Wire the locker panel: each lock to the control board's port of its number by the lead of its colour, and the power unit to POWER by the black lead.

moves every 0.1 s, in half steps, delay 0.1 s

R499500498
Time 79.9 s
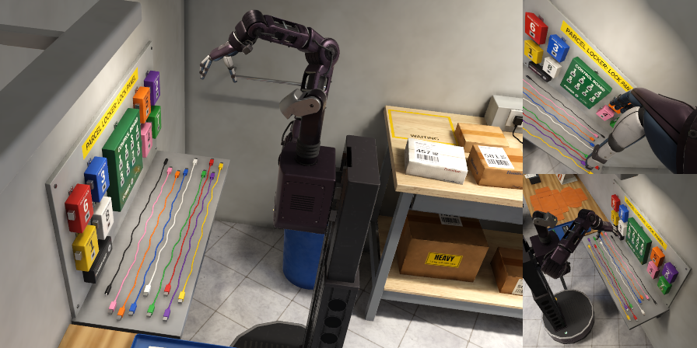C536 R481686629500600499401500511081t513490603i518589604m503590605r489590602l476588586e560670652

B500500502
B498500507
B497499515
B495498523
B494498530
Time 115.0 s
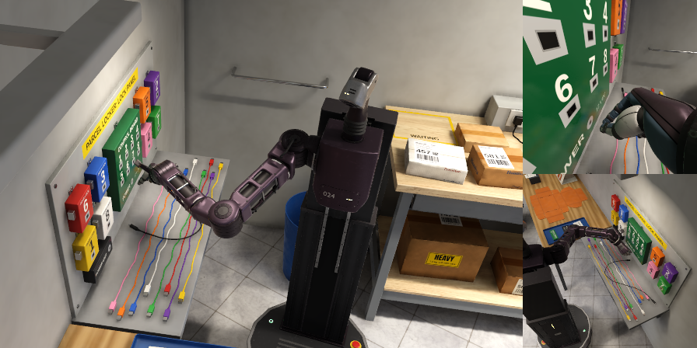C536 R420779612439578510517500599000t513535605i514543606m505536562r492534555l482533550e495751539

Rr500500498l501500498
Rm500500497r500500498l500500498
Rr500500498
Rt501504498r500501498l500501499
Ri501496498
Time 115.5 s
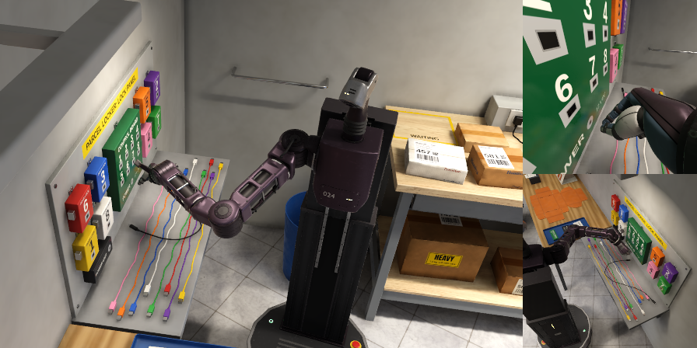C536 R420779612439578510517500599000t512534604i514543605m505536557r492534551l482533547e495751539

hold
Ri501496499
hold
hold
hold
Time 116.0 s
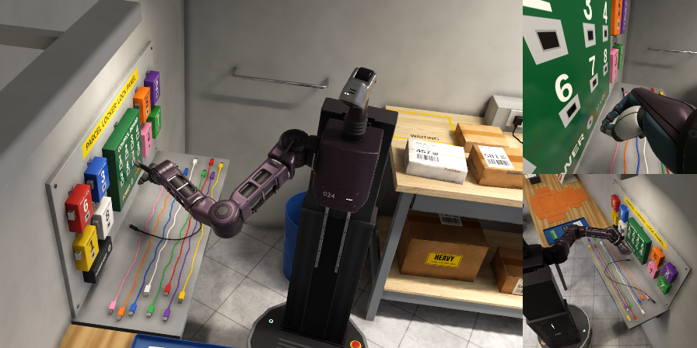C536 R420779612439578510517500599000t512534604i515543606m505536557r492535551l482533546e495751539

hold
hold
hold
Rt500504499
Ri500497499
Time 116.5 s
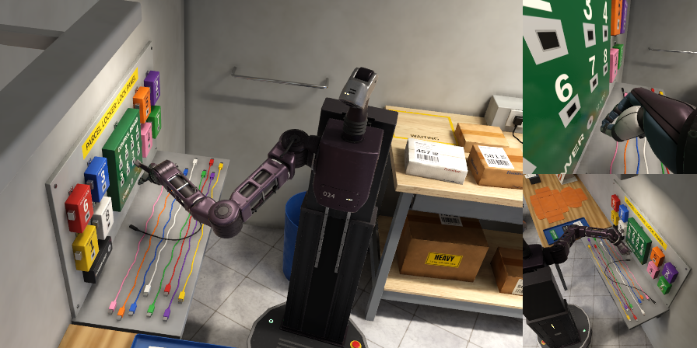C536 R420779612439578510517500599000t512534604i515543605m505536557r492535551l482533546e495751539

hold
Ri501497499
R502504496t501503499i501498499
R501512490502502499500t500497500i499505501m500500502r500500502l500500501
R500526481502506499500t500490500i498514501m500500504r500500503l500500502
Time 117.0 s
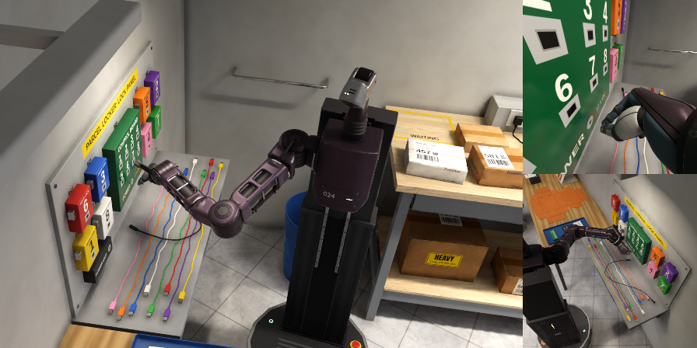C536 R420780611439578511517500599000t512533604i515542605m505536557r492535551l482533546e495751539

R503542470501512502500t500488500i498517501m500500505l500500503
R505556462500518504500i499512499l500500501
R509566457500524504500t500495500r500500502l500500501
R511572458501526506500t500499500i499502500l500500501
R512578459501528506500r500499501
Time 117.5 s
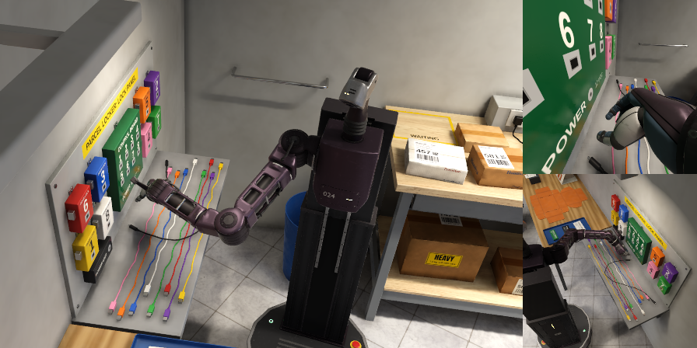C536 R421793603440577521531499595014t512521604i513558605m505536562r492535554l482533549e501761540

R512576467502524503500
R507570474503518501500l500499501
R504558483501512502500
R503542493500506500500t500501500
R503526498
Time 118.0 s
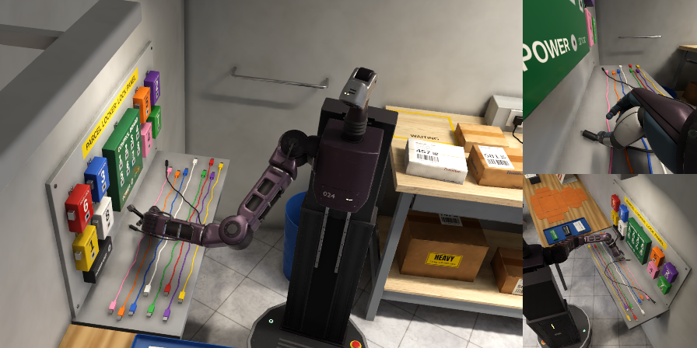C536 R423811596442575532547498588014t512521604i512559606m505536562r492534555l482533550e502769546

R503514498
R502504499
hold
hold
hold
R495504503
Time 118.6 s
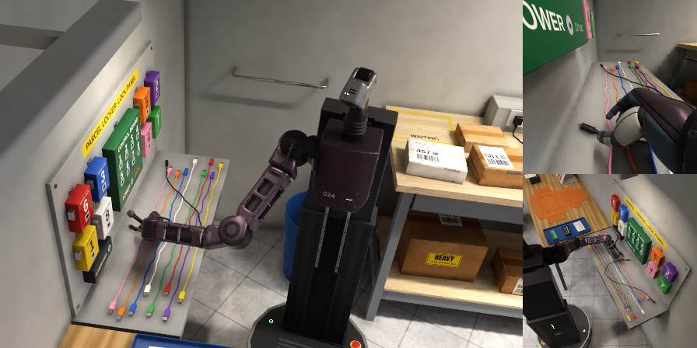C536 R423814596443575532547498588013t512522604i512559606m505536562r492534555l482532550e502770547

R486508508500502500500
R478514514500504500500
R472518515501506502500
R473522514
R481520512498502501500
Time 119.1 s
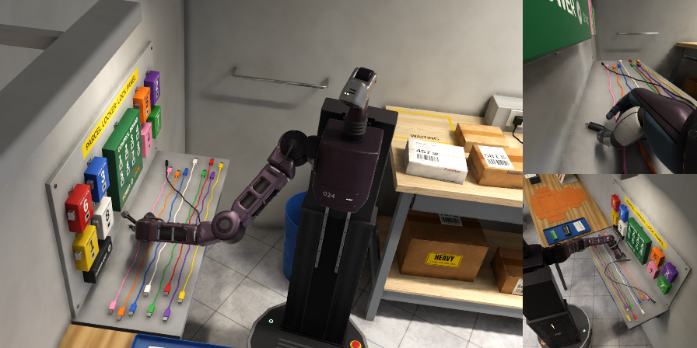C536 R417818599444575535550497587013t512522604i512559606m505536562r492534555l482532550e495771555

R490516506
R496510505
R499506503
hold
hold
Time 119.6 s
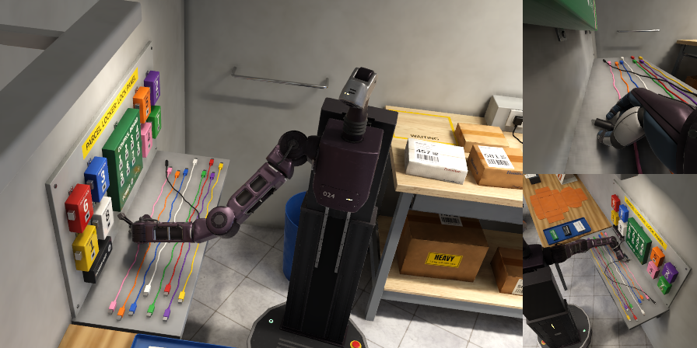C536 R415821600444575534550498587013t512522604i512559606m505536562r492534555l482532550e492771558

hold
R502500499t500504500i500494500
hold
R503500501t500504500i501493500
Rt500504500i501493500
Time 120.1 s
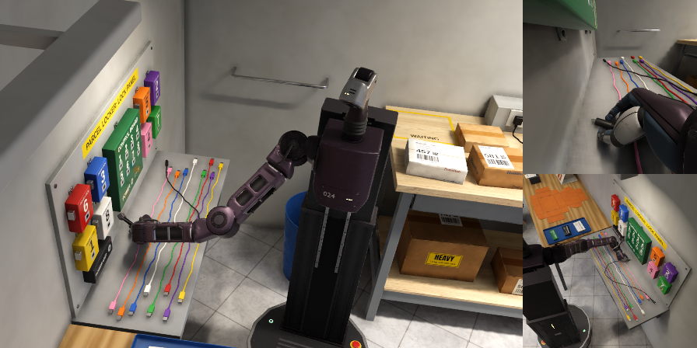C536 R415821600444575534550498587007t513525604i513553606m505536562r492534555l482532550e492771558

Rt499504500i501493500
Rt499504500i501493499
Rt499504499i501493498
Rt500510497i502488496m500500498r500500499l501501498
Rt501515495i503483494m500500497r500500497
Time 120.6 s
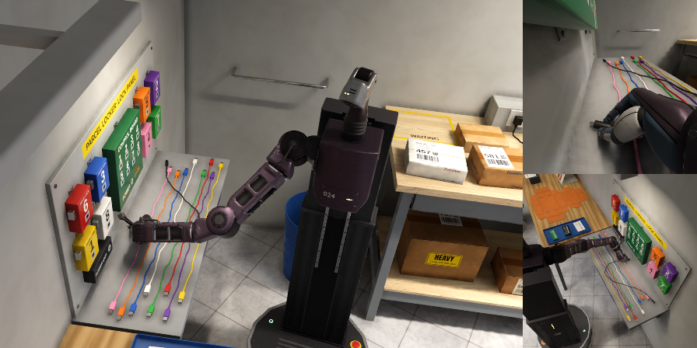C536 R415821600444575534550498587003t514527605i514548606m505536562r492534555l482533550e493771558

Rt500514496i502485495l501500498
Rt500515495i501484493m500500497r500500498l500500498
Rt500514496i501485494m500500497r500500498l500500498
Rt500515495i503484494r500500498l500500498
Rm500500497r500500498l500500498
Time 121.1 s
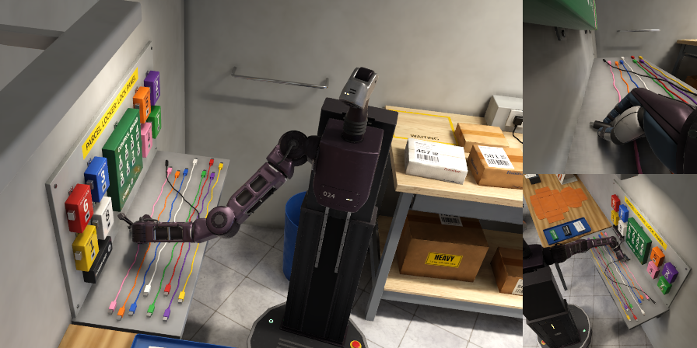C536 R415821600444575534550498587002t514527605i513547606m505536557r492534551l482533546e492771558

Rt500514496i502486495r500500498
Rt501515495i503484494m500500497r500500498l500501498
hold
Rt500514496i502486495m500501498r499501498l500501498
Rt500510497i499490496
Rt499509498m500501500r500501500
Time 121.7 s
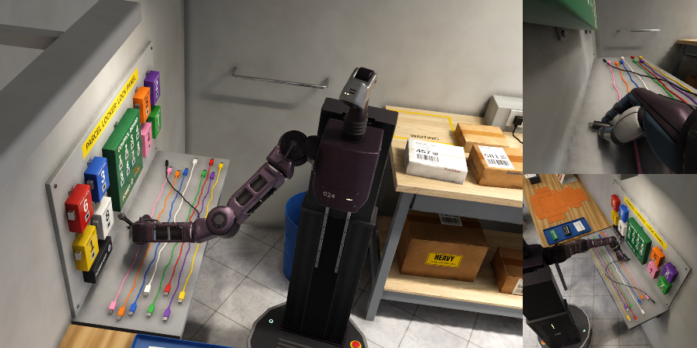C536 R415821600444575534550498587002t514527605i515547606m505537553r492534548l482534544e492771558

Rt500510497m500500501r500501501
R504498500t500512497i502487496r500501500
R509492499t500511497i502488496e503494489
R515482498t500509498i502490497l500500501e511494476
R525470499m500500501r500500501e521494466
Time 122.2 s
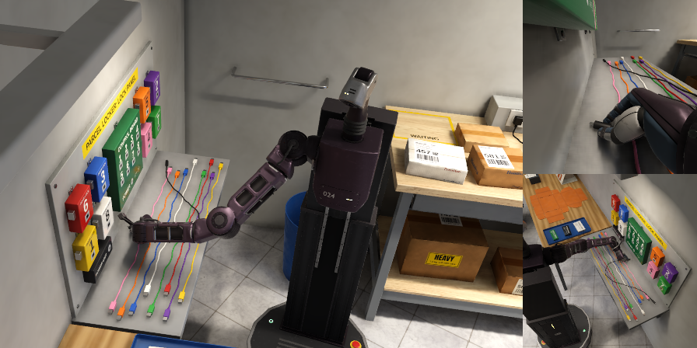C536 R416820600444575534550498587003t513526605i513546606m505537554r492535548l482534543e494770556

R532458499
R537446503498496504500m500500501l501500501
R537438510495490508500
R536434520493486511500t500510497i501490496m500500501r500500501
R532432525492482510500i501490497
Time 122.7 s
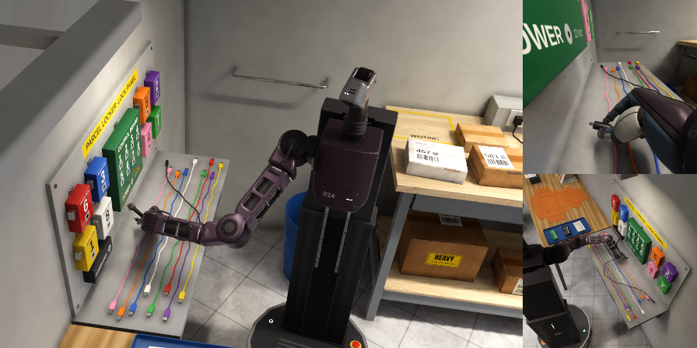C536 R424808600439574529546503589003t513526605i514546606m505537555r492535549l482534544e504767543

R533432527494476506500
R535434525500472500500
R534436521506472494500
R532436518509472492500
R525438517507474493500
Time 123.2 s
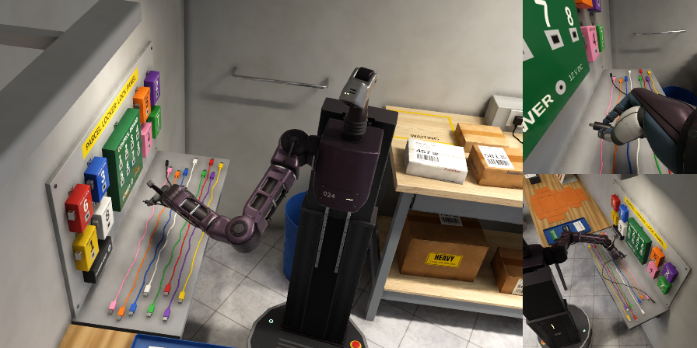C536 R431791606434574513524505597003t512526605i514546606m505537556r492535550l482534545e508760535

R516442518506478494500
R497450518505486497500
R482464516503492498500
R470482512503496501500
R466494507
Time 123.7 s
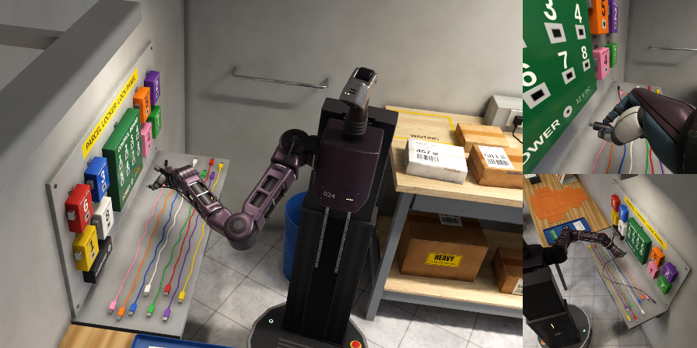C536 R431779610435576507510500599003t512526605i514546606m505537556r492535550l482534545e504757536

R472498504
R480498503
R491498501
hold
hold
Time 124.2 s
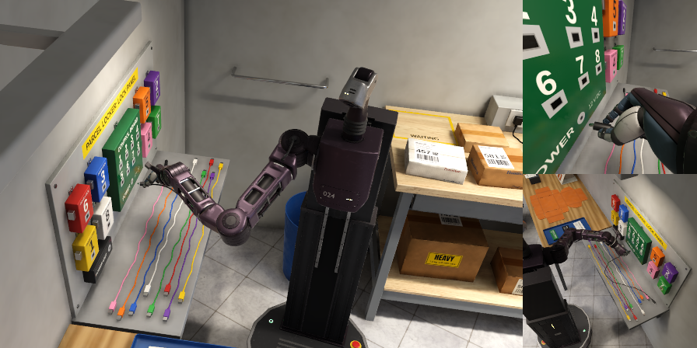C536 R425779611435575507510500599003t512526605i514546606m505537556r492535550l482534545e500756538

R497498502499506498500
R489498505499512498500
R484498505499516498500
R482498504499516498500e478484509
R486498504t502511497i501491497e481486507
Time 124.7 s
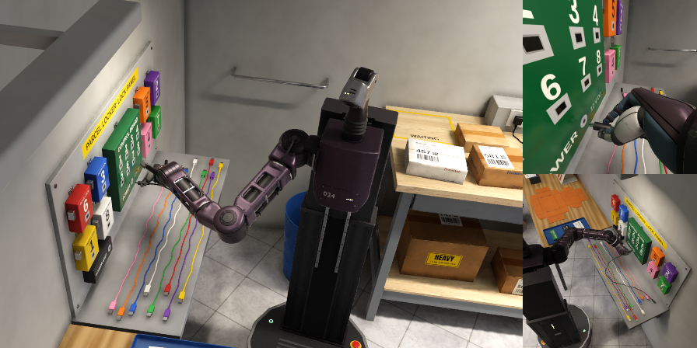C536 R422778612436576512519500598003t512526605i514546606m505537556r492535550l482534545e497754539

R492498503500504500500e489492505
R498498501
R498498501
R497498499
R496500500
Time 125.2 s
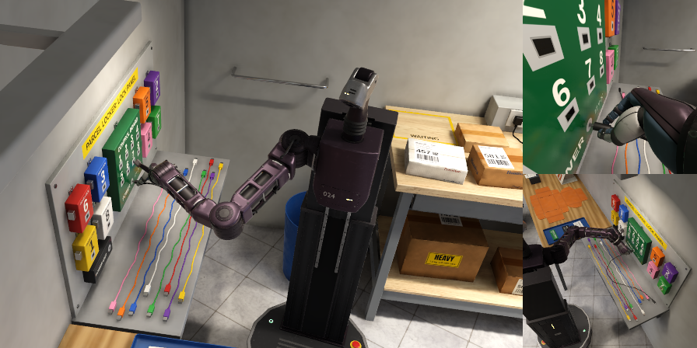C536 R420778612437576514522500598004t512525605i514545606m505537556r492535550l482534545e495752540

Rt502513496
Rt503514496i502490497m500500499r500500499
R497500499t503516496i502489496m500500498r500500498l500500499
Rt503517495i502488495
Ri502485494r500501498
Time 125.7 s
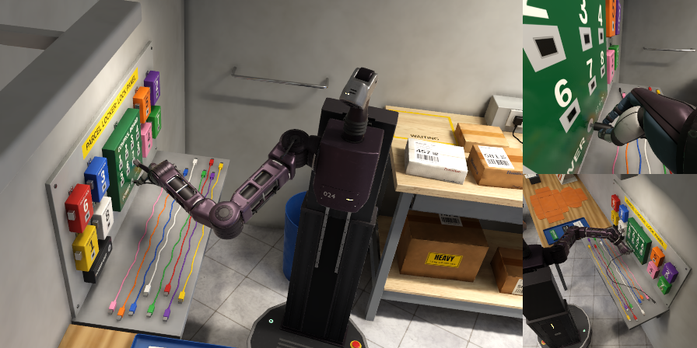C536 R420778612437576514522500598003t511527605i514546606m505537554r492535548l482534544e495752540

Rt504516495i503483493m500501499l500501499
Ri503483494
hold
hold
hold
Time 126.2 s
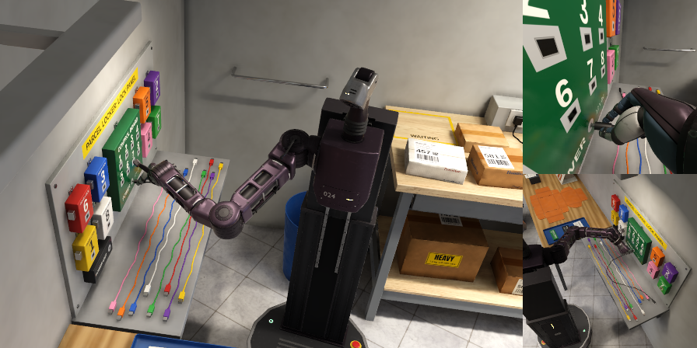C536 R420778612437576514522500598002t511528605i515546607m505538553r492536547l482535543e495752540

hold
R496500498t505516495i501482493
R494500499t505517494
R493500497
R492500498t503518494i502481492
